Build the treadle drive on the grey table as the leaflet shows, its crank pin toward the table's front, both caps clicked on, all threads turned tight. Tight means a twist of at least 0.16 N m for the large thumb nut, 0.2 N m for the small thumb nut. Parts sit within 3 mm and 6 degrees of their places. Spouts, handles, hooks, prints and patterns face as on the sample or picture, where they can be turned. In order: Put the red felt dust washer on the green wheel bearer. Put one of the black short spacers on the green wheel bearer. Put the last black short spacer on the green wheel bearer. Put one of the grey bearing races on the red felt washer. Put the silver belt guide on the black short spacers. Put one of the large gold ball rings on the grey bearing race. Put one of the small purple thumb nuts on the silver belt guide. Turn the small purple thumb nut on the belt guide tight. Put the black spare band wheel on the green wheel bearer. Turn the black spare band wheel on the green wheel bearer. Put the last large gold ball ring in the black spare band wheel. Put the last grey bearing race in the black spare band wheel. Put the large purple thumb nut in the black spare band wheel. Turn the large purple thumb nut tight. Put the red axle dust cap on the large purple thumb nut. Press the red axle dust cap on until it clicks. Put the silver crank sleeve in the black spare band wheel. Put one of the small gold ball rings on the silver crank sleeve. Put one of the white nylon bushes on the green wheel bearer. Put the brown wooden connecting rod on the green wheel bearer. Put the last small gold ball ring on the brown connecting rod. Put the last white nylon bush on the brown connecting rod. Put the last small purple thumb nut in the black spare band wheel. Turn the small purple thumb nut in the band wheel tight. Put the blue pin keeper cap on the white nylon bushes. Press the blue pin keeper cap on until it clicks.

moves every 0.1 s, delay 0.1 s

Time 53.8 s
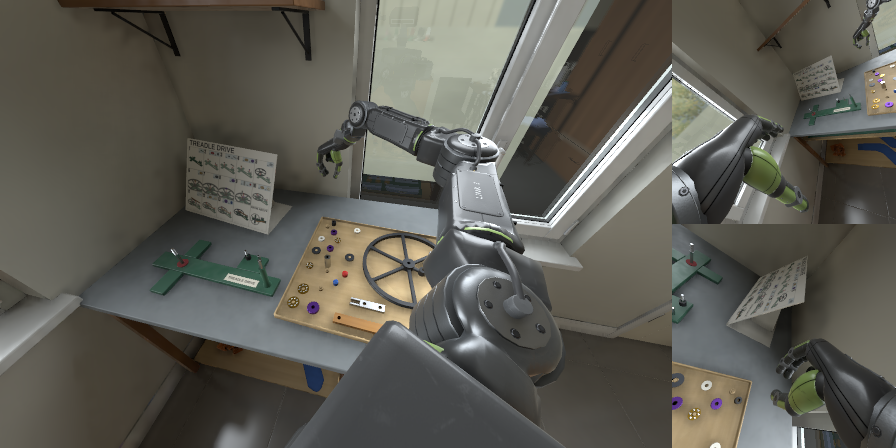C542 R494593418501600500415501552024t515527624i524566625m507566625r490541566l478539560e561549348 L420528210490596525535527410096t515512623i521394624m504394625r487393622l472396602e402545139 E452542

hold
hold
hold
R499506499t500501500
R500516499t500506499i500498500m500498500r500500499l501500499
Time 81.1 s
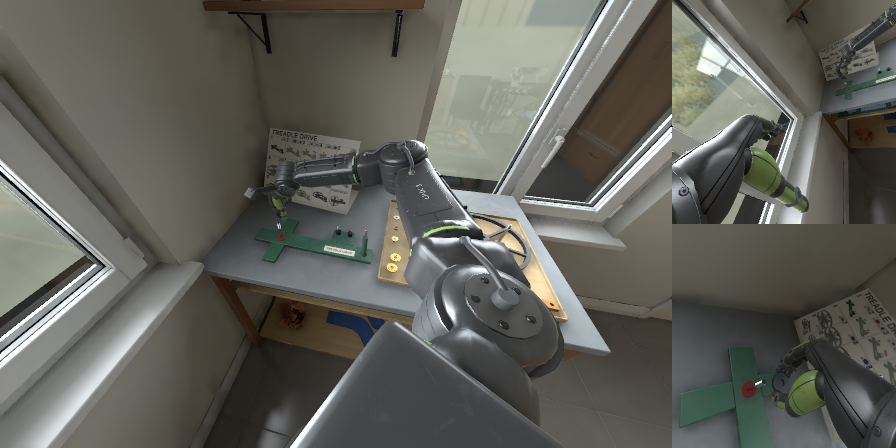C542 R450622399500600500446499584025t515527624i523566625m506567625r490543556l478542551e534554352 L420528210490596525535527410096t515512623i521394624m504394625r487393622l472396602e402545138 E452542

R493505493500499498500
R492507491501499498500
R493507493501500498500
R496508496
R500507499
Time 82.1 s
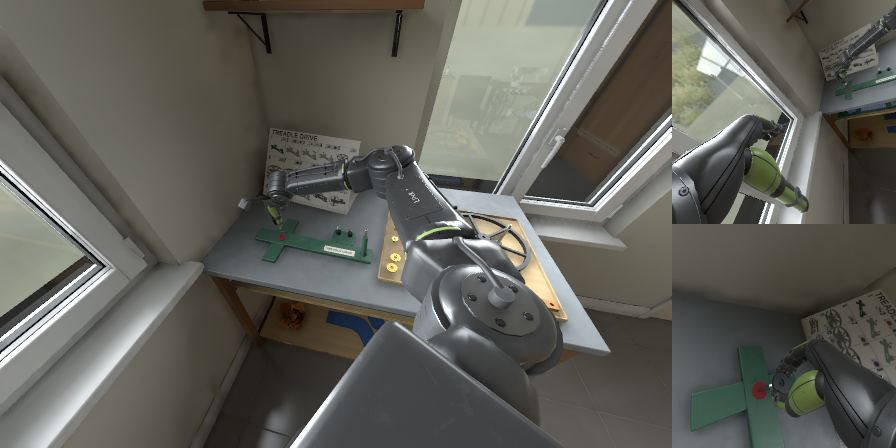C542 R447628396503600501446501584025t515527624i523566625m506567625r490543556l478542551e529556352 L420528210490596525535527410096t515512623i521394624m504394625r487393622l472396602e402545138 E452542

R502499499
R501500498
R500500498
hold
R499500499
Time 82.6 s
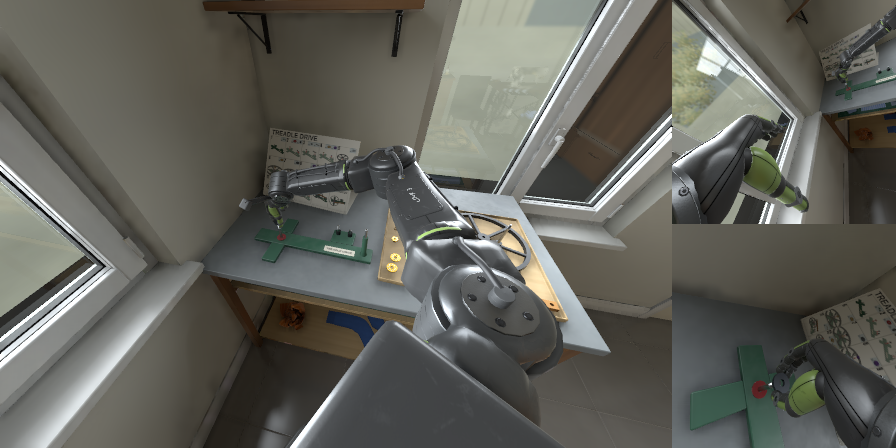C542 R447629396503600501446501584025t515527624i523566625m506567625r490543556l478542551e529557352 L420528210490596525535527410096t515512623i521394624m504394625r487393622l472396602e402545138 E452542

R499500500
R500499501
R501499501
R501499501
R502500501
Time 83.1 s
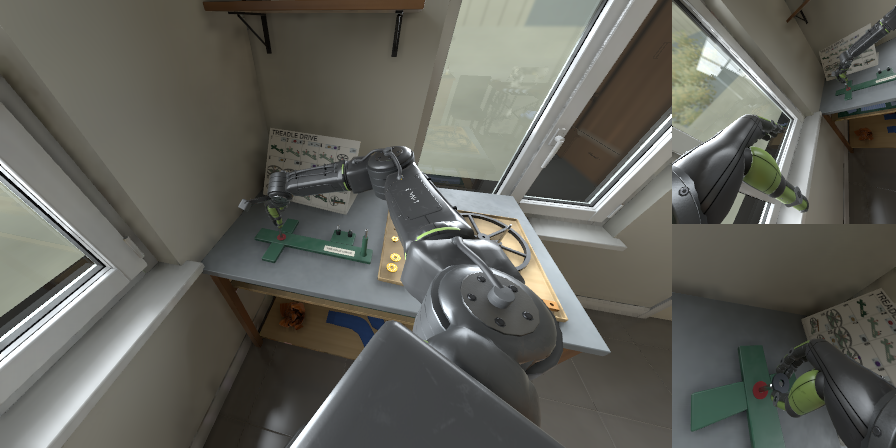C542 R447629396503600501446501584025t515526624i523566625m506566625r490543556l478542551e529557352 L420528210490596525535527410096t515512623i521394624m504394625r487393622l472396602e402545138 E452542

hold
R501500500
R501501499i500495499
hold
R501500499
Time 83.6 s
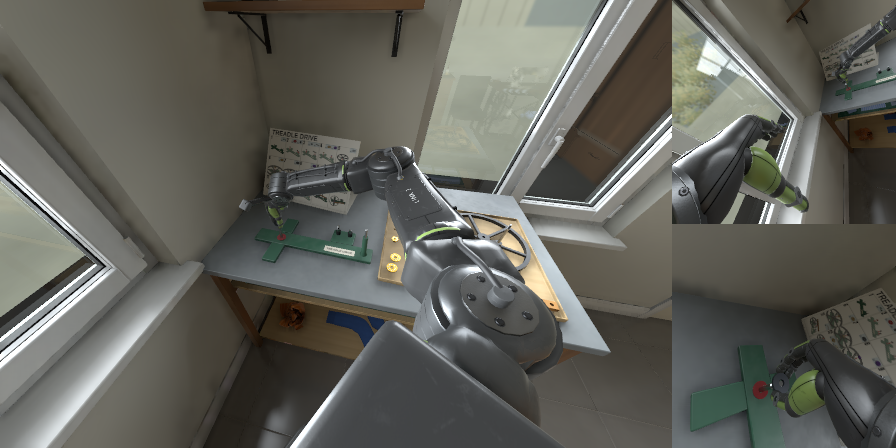C542 R447630396503600501446501584025t515527624i524566625m506566625r490543556l478542551e529557352 L420528210490596525535527410096t515512623i521394624m504394625r487393622l472396602e402545138 E452542

hold
hold
R501508499
R501518499
R500525499
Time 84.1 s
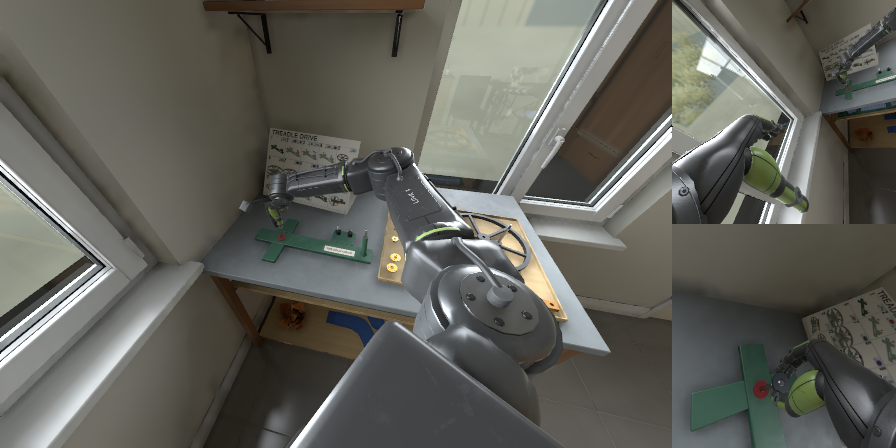C542 R447631396503600501446501584025t515527624i524566625m506566625r490543556l478542551e529558352 L420528210490596525535527410096t515512623i521394624m504394625r487393622l472396602e402545138 E452542

R501526500e491510499
R501522500
R500514500
R501507499
hold
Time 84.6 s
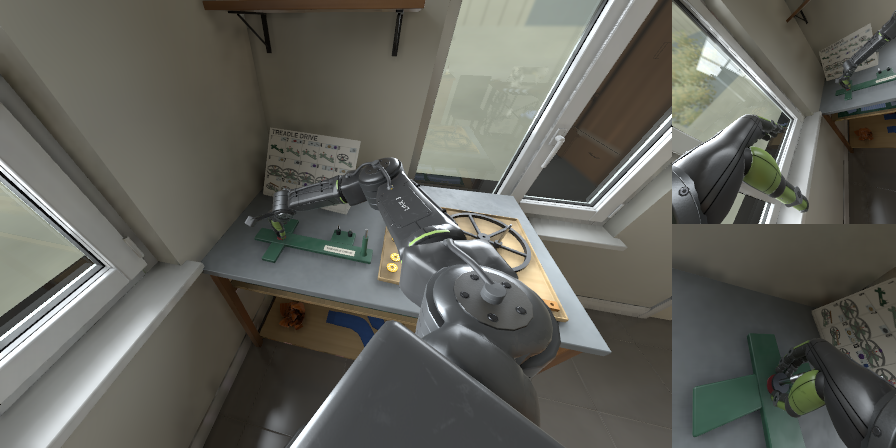C542 R447644396503600501446501584025t515527624i524566625m506566625r490543556l478542551e525564351 L420528210490596525535527410096t515512623i521394624m504394625r487393622l472396602e401545138 E452542

hold
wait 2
Rt501509498i499496499m500496499
Rt500503500i500499500m500499500
Rt500499500i500501500m500501500
Rt500497500i500503500m500503500
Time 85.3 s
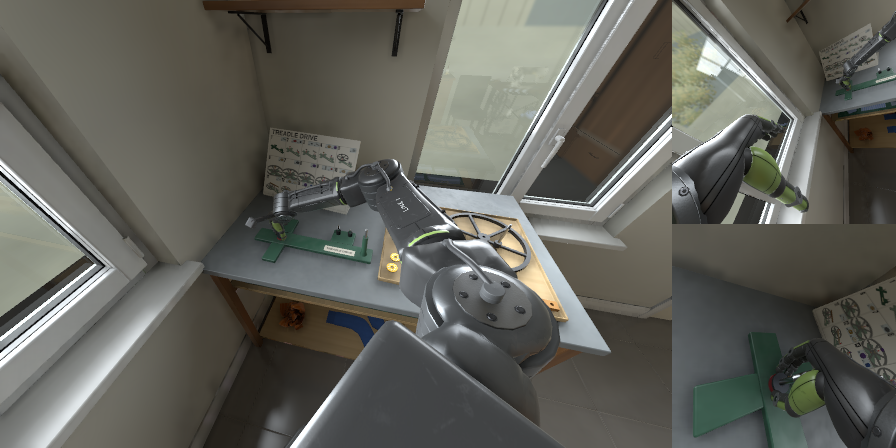C542 R447645396503600501446501584025t515526624i524566625m506567626r490543556l478542551e525564351 L420528210490596525535527410096t515512623i521394624m504394625r487393622l472396602e401545138 E452542

Rt500495500i500505500m500505500
Rt500493500i500508500m500508500r500500503l501498503
Rt500495500m500506500r500499503l500499503
Ri499504500m500503500r500498507l500499504
Rr500499503l500499502
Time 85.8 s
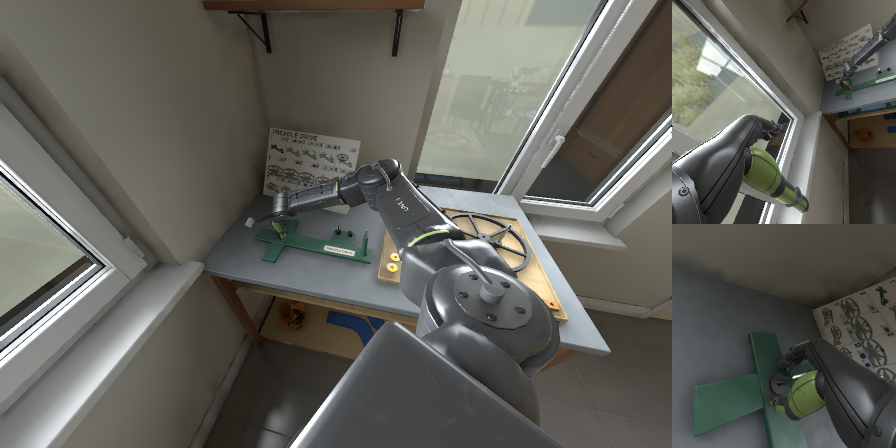C542 R447644396503600501446501584041t515519625i524574625m507575626r490542558l478541554e525564351 L420528210490596525535527410096t515512623i521394624m504394625r487393622l472396602e401545138 E452542

Rl501498504
Rr500500502l501499504
hold
R501497500
R501489500r500500502l500500501
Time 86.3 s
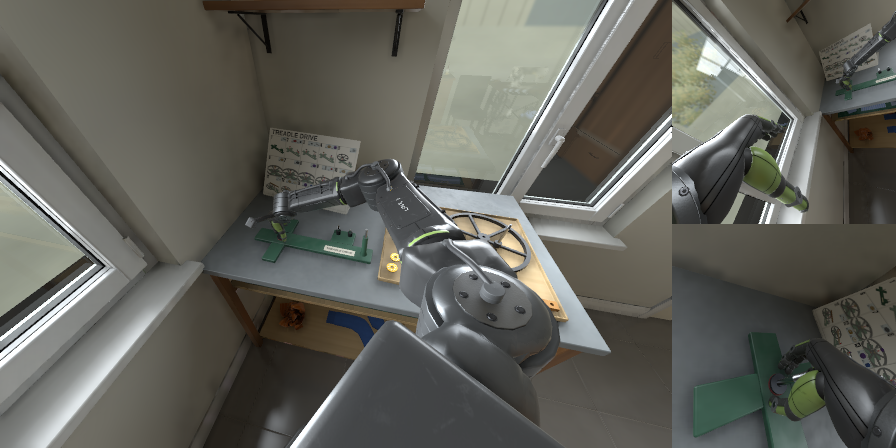C542 R447644396503600501446501584042t515519624i523575625m507575626r490541563l479539559e525563351 L420528210490596525535527410096t515512623i521394624m504394625r487393622l472396602e401545138 E452542

R501479500r500500502
R501466499
R501455499r500500501
R503450499e513476502
R509452499e514478501
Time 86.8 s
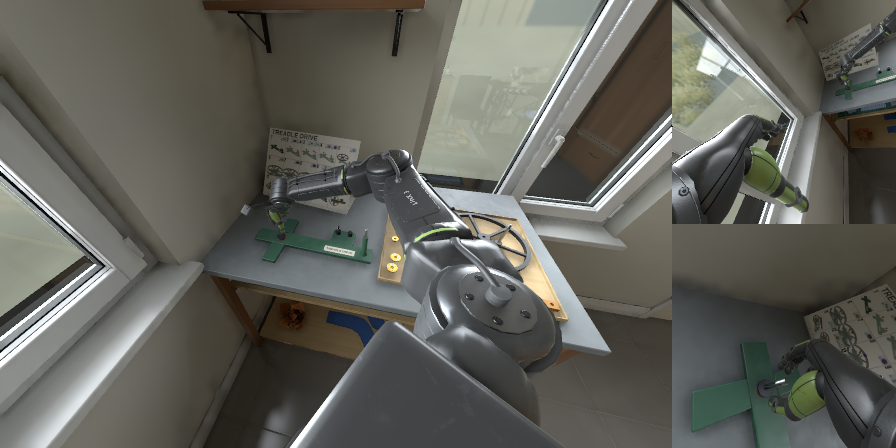C542 R447630396503600501446500584042t515519624i523575625m507575626r490541565l478539559e529558352 L420528210490596525535527410096t515512623i521394624m504394625r487393622l472396602e401545138 E452542

R519463499499501500500e522485500
R530476498499503500500e531490498
R540488497500508500500e537494496
R547496496500512501500e540498494
R551498495500512501500
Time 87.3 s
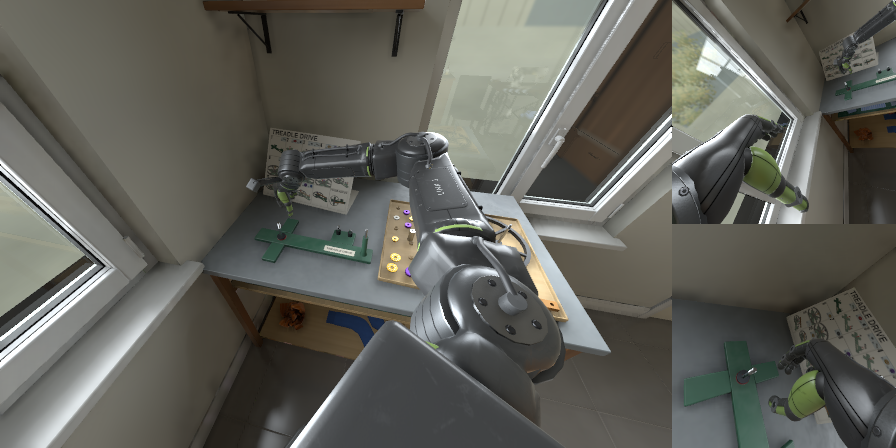C542 R460613395503600501451500587042t515519624i523575625m507575626r490541565l478539559e543550352 L420528210490596525535527410096t515512623i521394624m504394625r487393622l472396602e401545138 E452542

R554499495500510500500
R555499495499510500500
R555499495499510500500
R554500496500510500500
R555500496500510500500
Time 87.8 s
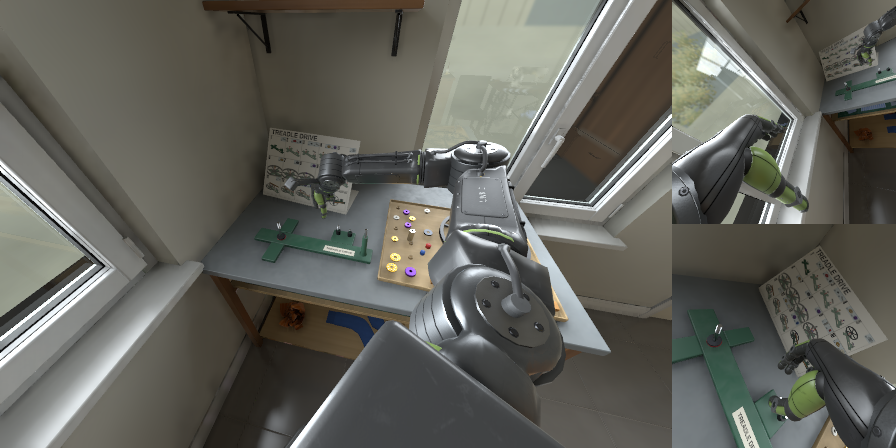C542 R492613393501600500472500596042t515519624i523575625m507575626r490541565l478539559e572553342 L420528210490596525535527410096t515512623i521394624m504394625r487393622l472396602e401545138 E452542

R555499495499510500500
R555499495499510500500
R555500495500510500500
R554500495500510499500e530509468
R554499496500510499500e528511467
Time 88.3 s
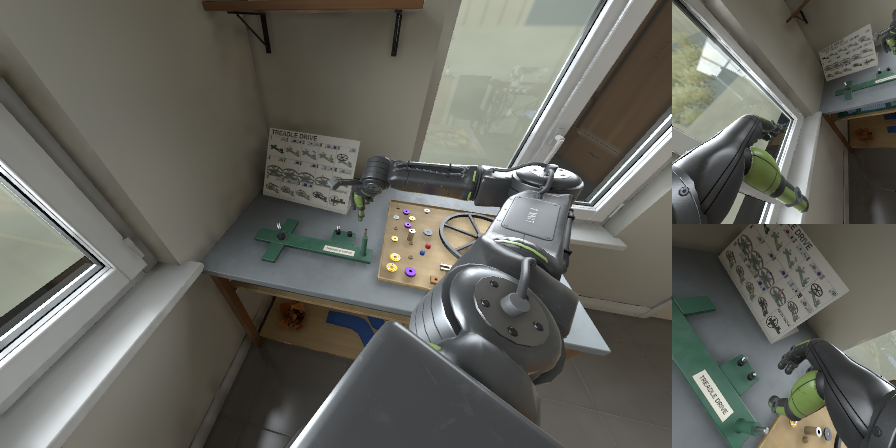C542 R519613391500600500490500599042t515519624i523575625m507575626r490541565l478539559e589556329 L420528210490596525535527410096t515512623i521394624m504394625r487393622l472396602e401545138 E452542

R553499496500510500500
R554500496500510500500
R554500496500510500500
R554499496500510500500e516507468
R553499496500510500500e513507470
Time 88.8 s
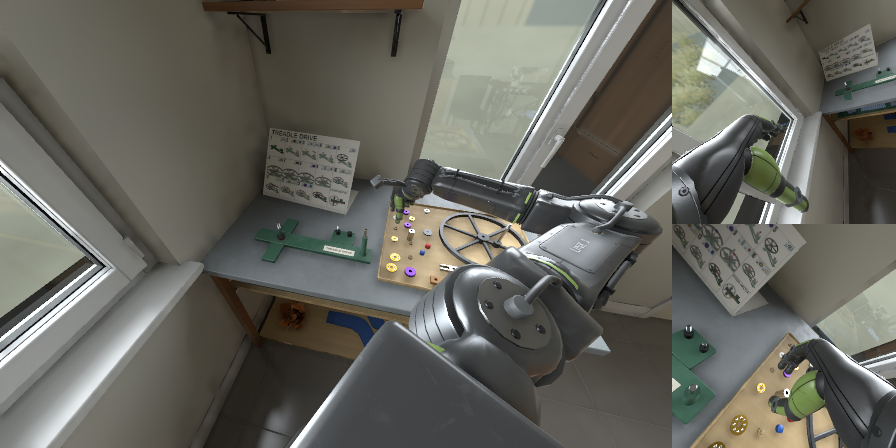C542 R553614389500600500511500599042t515519624i523575625m507575626r490541565l478539559e604561307 L420528210490596525535527410096t515512623i521394624m504394625r487393622l472396602e401545138 E452542

R550499496500510500500e510504474
R544499496500509500500e508501478
R533499497500506500500e505503484
R521499499500504500500
R509499500
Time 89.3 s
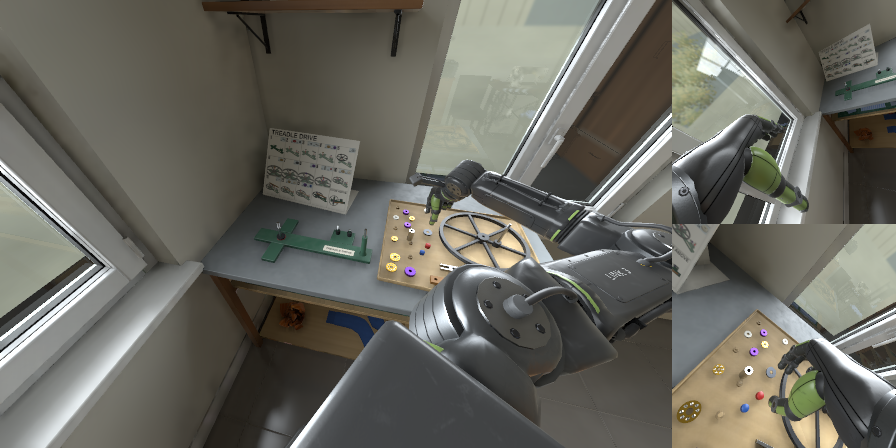C542 R576613387499600500526500597042t515519624i523575625m507575626r490541565l478539559e608563296 L420528210490596525535527410096t515512623i521394624m504394625r487393622l472396602e400545139 E452542

R502500500
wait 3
R499499500
R498499500
R497499501
hold
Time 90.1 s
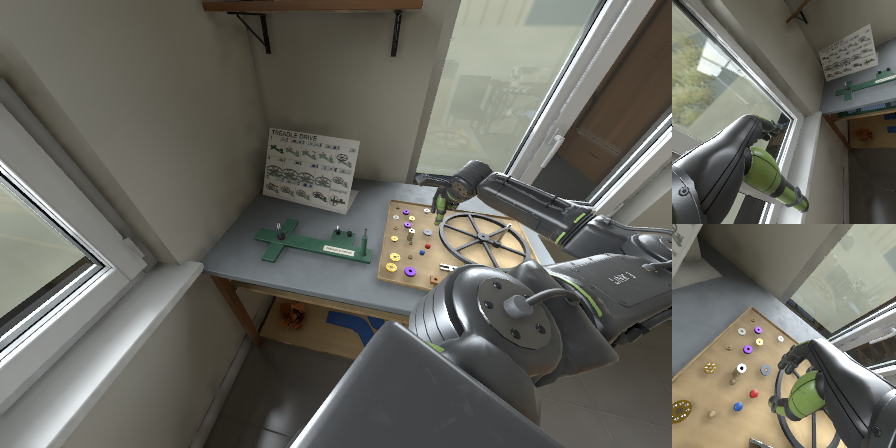C542 R578613387499600500527500596042t515519624i523575625m507575626r490541565l478539559e608563295 L420528210490596525535527410096t515512623i521394624m504394625r487393622l472396602e401545139 E452542

hold
hold
B497501500
B487504500
B473507500
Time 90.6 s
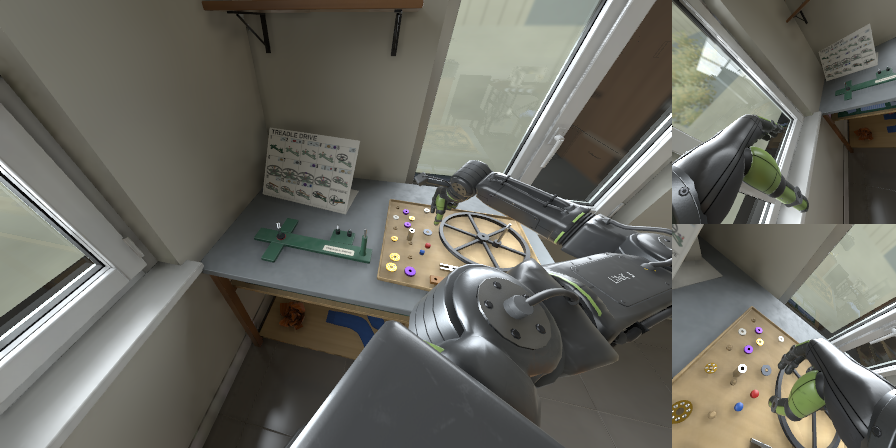C542 R578614387500600500527500596042t515519624i523575625m507575626r490541565l478539559e608563295 L420528210490596525535527410096t515512623i521394624m504394625r487393622l472396602e401545138 E452542

R501497496500500500500 B461510500
B454512499
B453513499
B456512500
B465510500
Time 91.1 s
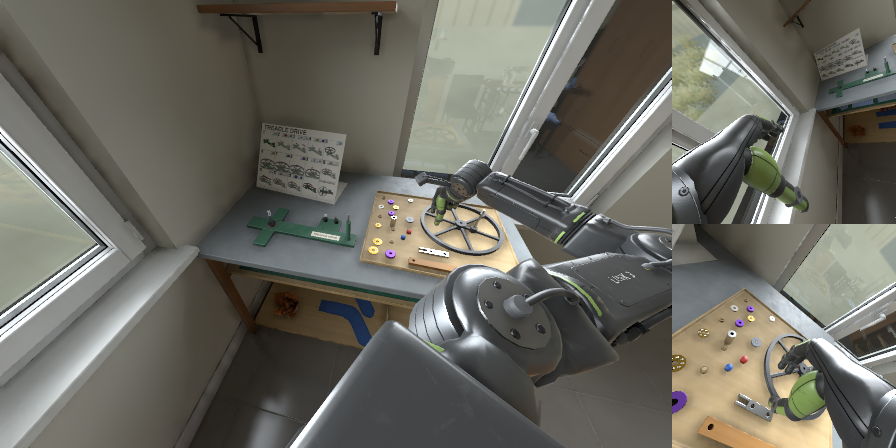C542 R577613388499600500527500596042t515519624i523575625m507575626r490541565l478539559e607563297 L420528210489596525535527410096t515512623i521394624m504394625r487393622l472396602e400545140 E452542

B477507500
B490503500
hold
hold
hold
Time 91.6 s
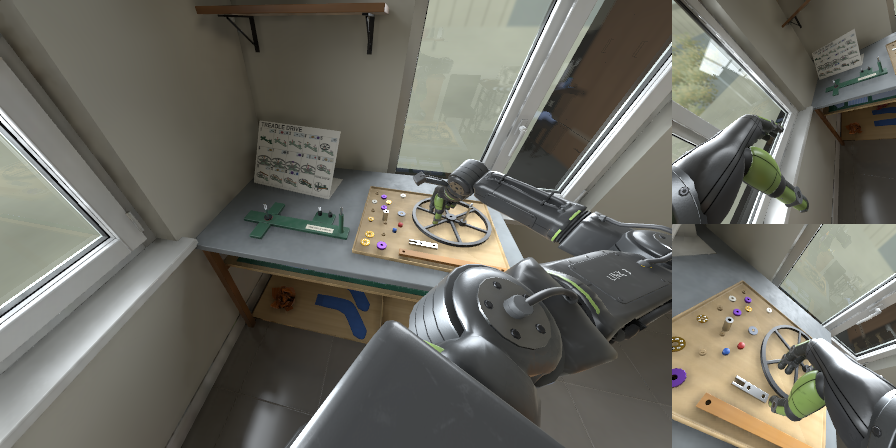C542 R577613388500600500527500596042t515519624i523575625m507575626r490541565l478539559e607563297 L419528211490596525535527410096t515512623i521394624m504394625r487393622l472396602e400545139 E452542

hold
hold
hold
hold
hold
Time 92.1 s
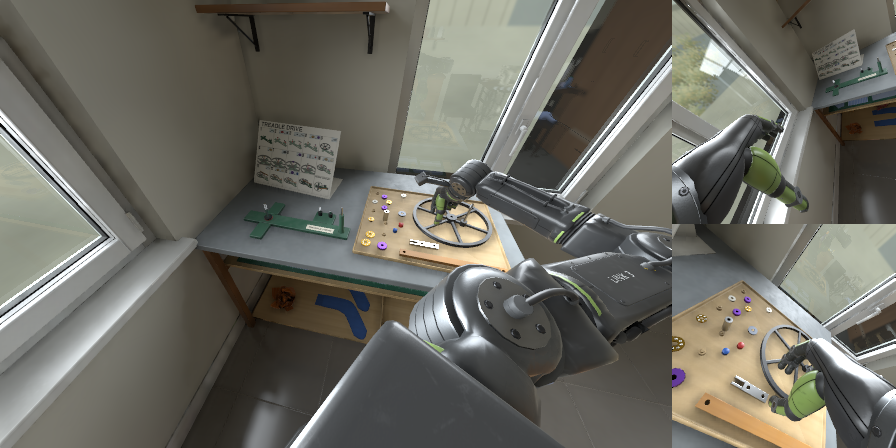C542 R578613388499600500527500596042t515519624i523575625m507575626r490541565l478539559e608563296 L420528210490596525535527410096t515512623i521394624m504394625r487393622l472396602e400545139 E452542

hold
R499508500t500505500i500496500m500495500
R500518499
R500529499i500495500
R499537499t501508499m500496499
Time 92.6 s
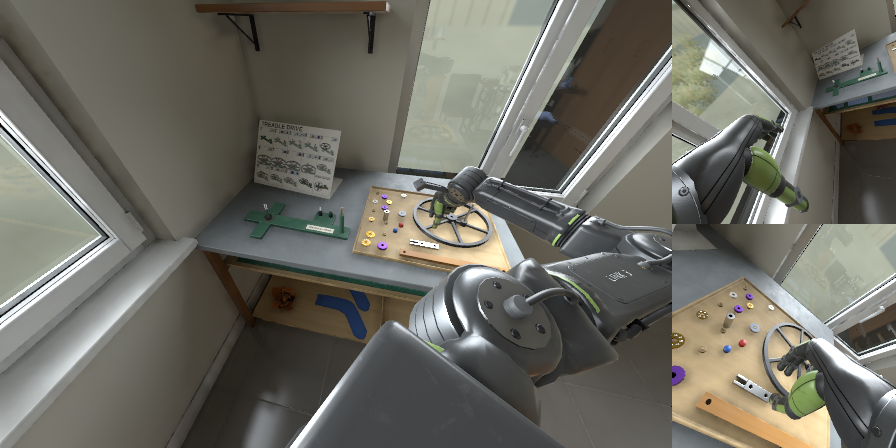C542 R578619387500600500527500596034t515522624i523572625m507571626r490541565l478539559e608563296 L420528210490596525535527410096t515512623i521394624m504394625r487393622l472396602e401545139 E452542

R499540500t500500499i500501500m500499500e497509505
R500538500t500499500i501500500e497510505
R499529500m500501500e497508505
R499519499t500499501i500499500
R499508499500500499500
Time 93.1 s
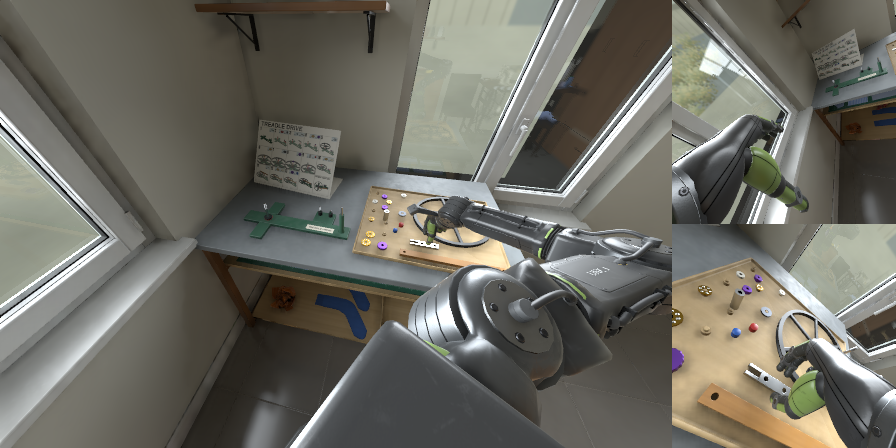C542 R578638387499600500527500596032t515523624i524570625m507569625r490541565l478539559e606567298 L420528210490596525535527410096t515512623i521394624m504394625r487393622l472396602e400545139 E452542

hold
R499499500
hold
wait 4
R500505505501499500500
R500511508
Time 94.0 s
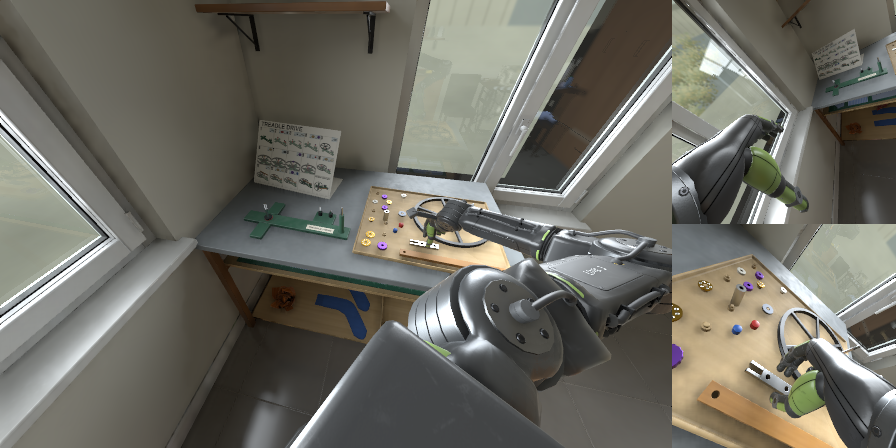C542 R578641388500600500527500596031t515524625i524570625m507570625r490541565l478539559e606568300 L420528210490596525535527410096t515512623i521394624m504394625r487393622l472396602e401545139 E452542

R500514506
R500515503
R499513501
R499508500
R499503500
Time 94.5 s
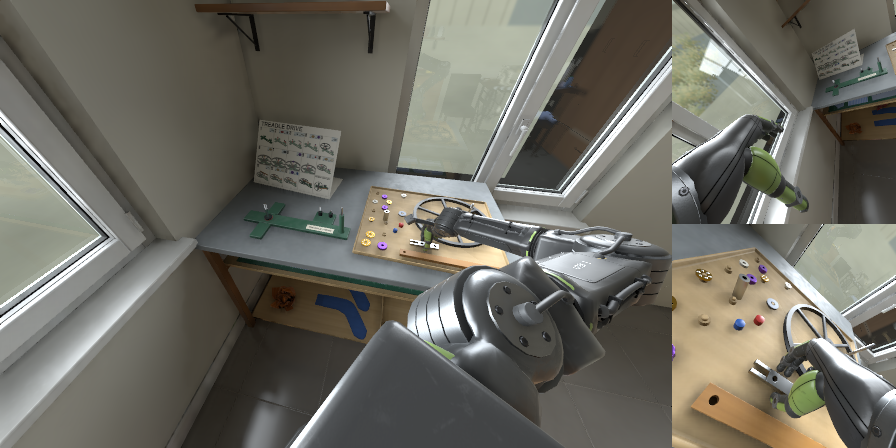C542 R578647390500600501526499596032t514523625i524570625m507570625r490541565l478539559e604569303 L420528210490596525535527410096t515512623i521394624m504394625r487393622l472396602e401545138 E452542

hold
Rt501500500
hold
Rt501506500i500495500m500495500
R500502500t501505500
R501501499t501506500m500495500
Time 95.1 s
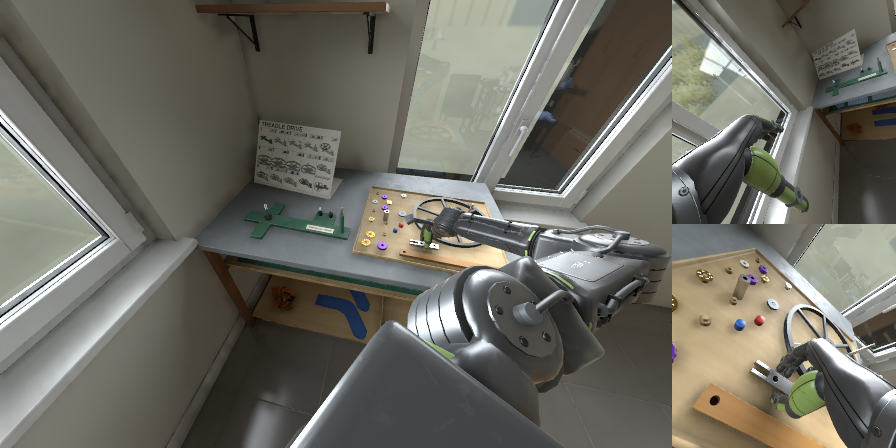C542 R578647390500600500526500596029t514524625i524568625m507568625r490541565l478539559e604569303 L420528210490596525535527410096t515512623i521394624m504394625r487393622l472396602e401545139 E452542

Rt501507499i500495500m500495500
Rt500506500i500495500m500495500
Rt500506500i500495500m500495500
R500501500t500504499i500499499m500499499
Rt501512496i499496498m499496497r500500499l501500499
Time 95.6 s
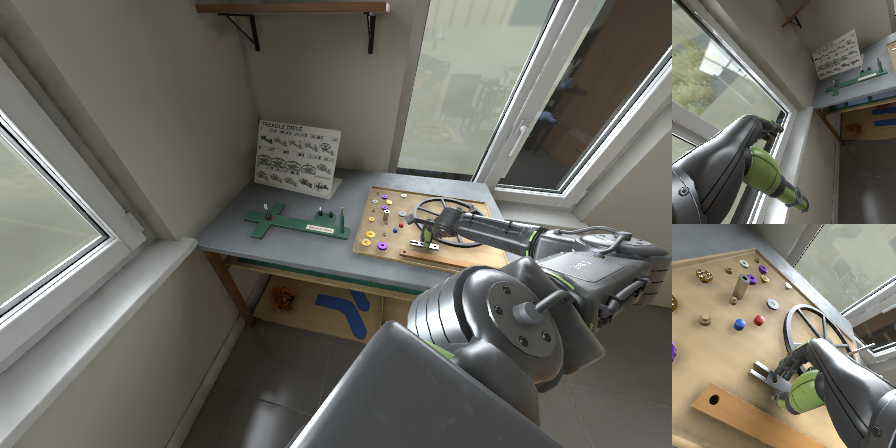C542 R578647390500600501526500596019t515528625i524562626m507562626r490541565l478539559e605569303 L420528210490596525535527410096t515512623i521394624m504394625r487393622l472396602e401545139 E452542

Rt502519493i499493497m499493496r500500497l501500497
Rt502521493i498491497m499491496
Rr500500497
Rr500500497l501500498
Rl501500498
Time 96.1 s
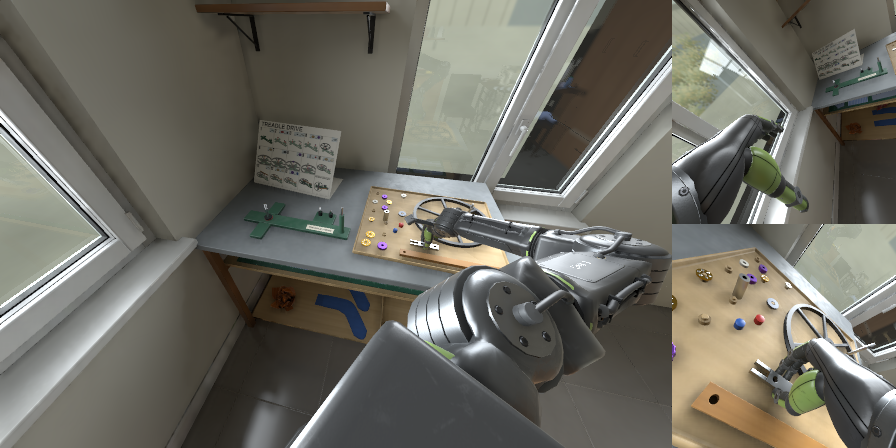C542 R579648390500600501526500596017t515530624i523562625m506562625r490541561l479539556e605569303 L420528210490596525535527410096t515512623i521394624m504394625r487393622l472396602e401545139 E452542

Rr500500497l500500498
Rl500500498
Rr500501497l500500498
R499496500
R499491500t501519494l500501498
R499480501
R498470501r499501499e504493493
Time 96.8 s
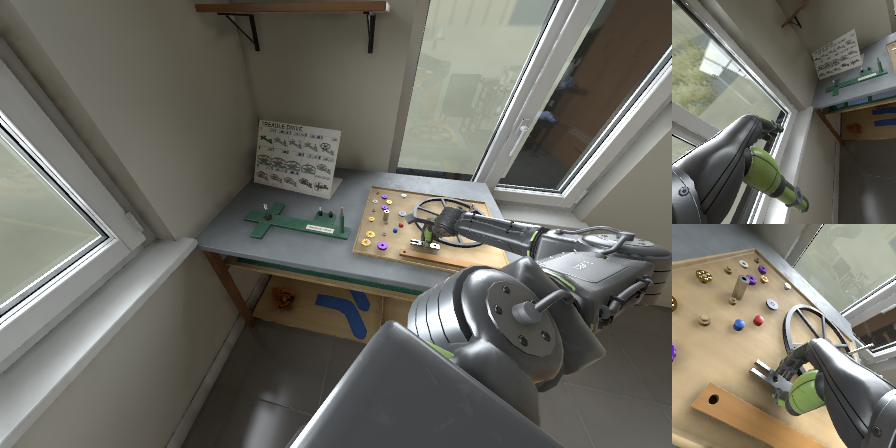C542 R578646389500600500526500596017t515530624i523562625m506562625r490541557l479540553e605568302 L420528210490596525535527410096t515512623i521394624m504394625r487393622l472396602e401545138 E452542

R493466503e502495497
R486469507l500501499e499497504
R473480513r500501499
R461490519
R455496523
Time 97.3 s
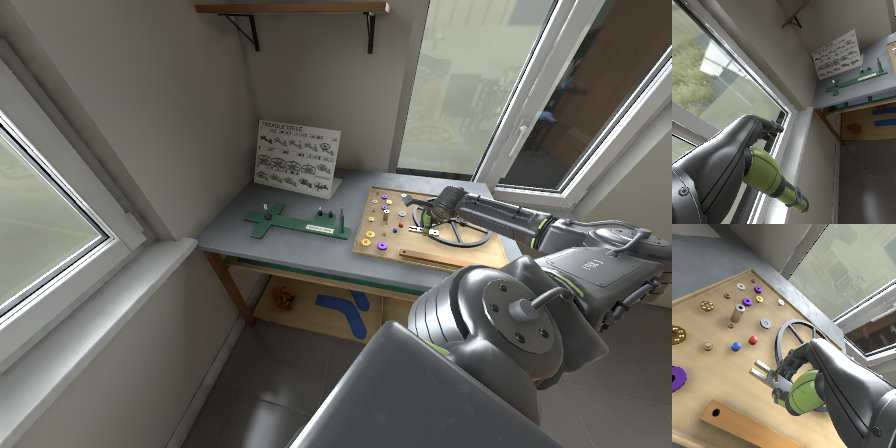C542 R570631394500600501526499597017t515530624i523562625m506562625r490542556l478541551e603565308 L420528210490596525535527410096t515512623i521394624m504394625r487393622l472396602e400545139 E452542

R451497524
R451498524
R451497524
R451497524
R451497523
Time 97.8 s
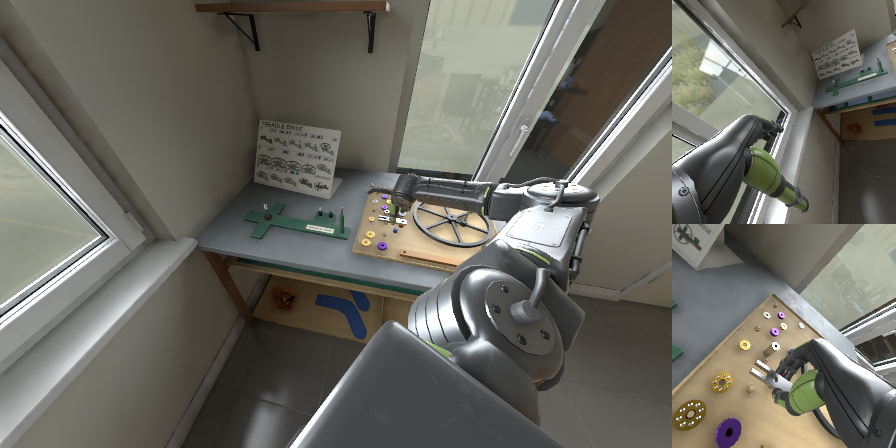C542 R547631405500600500526500596017t515530624i523562625m506562625r490543556l478541551e590559327 L420528210490596525535527410096t515512623i521394624m504394625r487393622l472396602e401545138 E452542

R451497523
R451498523
R451498523e454496526
R451497524
R452497523
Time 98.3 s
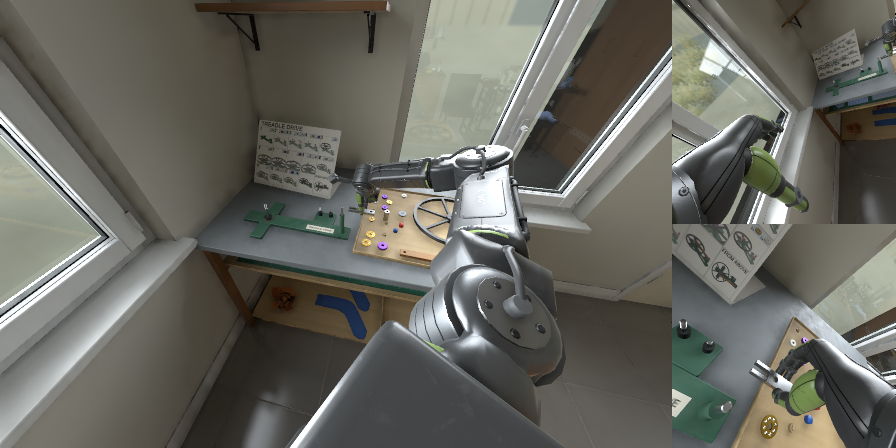C542 R520630418500600500526500596017t515530624i523562625m506562625r490543556l478541551e566553345 L420528210490596525535527410096t515512623i521394624m504394625r487393622l472396602e401545138 E452542

R452496523501499500500
R456496521
R462497518
R471497514
R482497509
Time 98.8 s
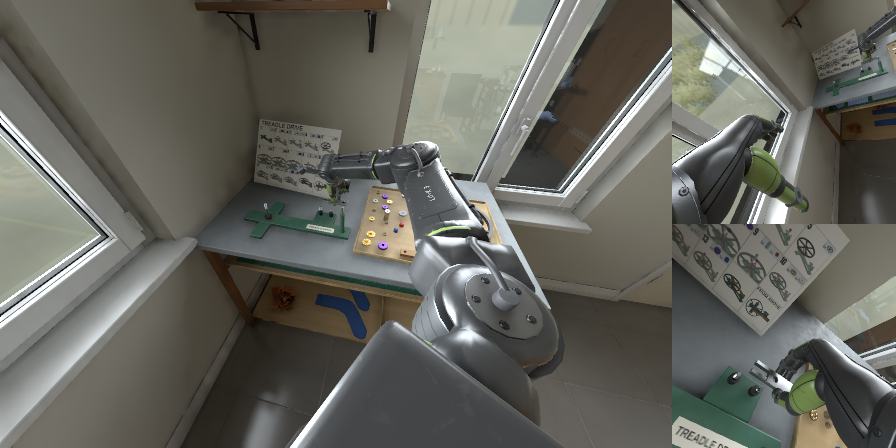C542 R493630430500600499526501597017t515530624i523562625m506562625r490543556l478541551e535556352 L420527210490596525535527410096t515512623i521394624m504394625r487393622l472396602e401545139 E452542

R492497504
hold
hold
hold
hold
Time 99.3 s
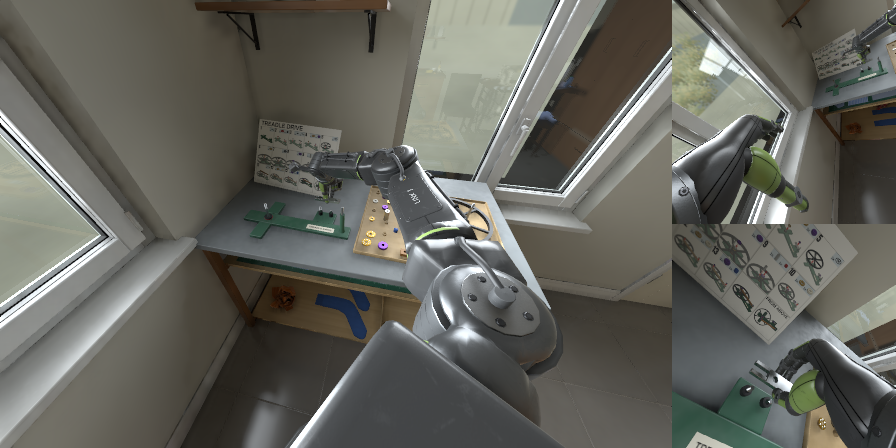C542 R490629432500600500526500597017t515530624i523562625m506562625r490543556l478541551e531557352 L420527210490596525535527410096t515512623i521394624m504394625r487393622l472396602e401545139 E452542

hold
hold
R502498499
hold
hold
hold
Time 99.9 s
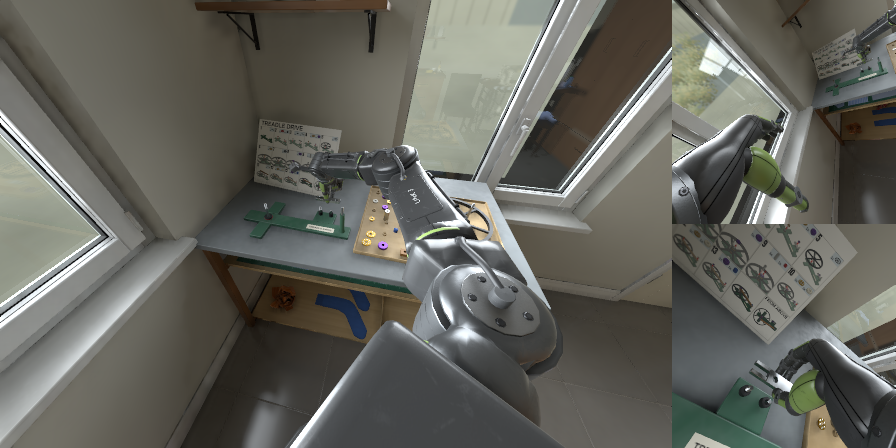C542 R490629432500600500526500597017t515530624i523562625m506562625r490543556l478541551e532557352 L420527210490596525535527410096t515512623i521394624m504394625r487393622l472396602e401545139 E452542

Rt500518494
hold
hold
R496499496499500500500
R491501494
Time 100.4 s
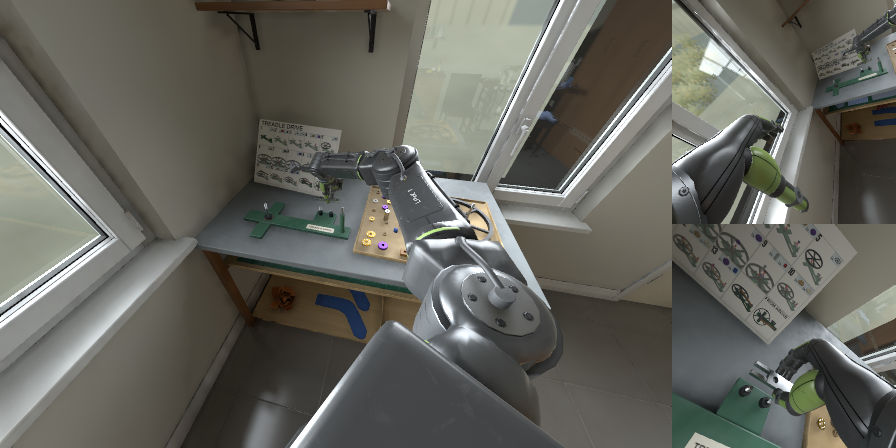C542 R490629432500600500526500597017t514530624i523562625m506562625r490543556l478541551e532557352 L420527210490596525535527410096t515512623i521394624m504394625r487393622l472396602e401545139 E452542

R489502494498500499500
R490502494
R490502494498500500500e490499499
R492503495
R496504497
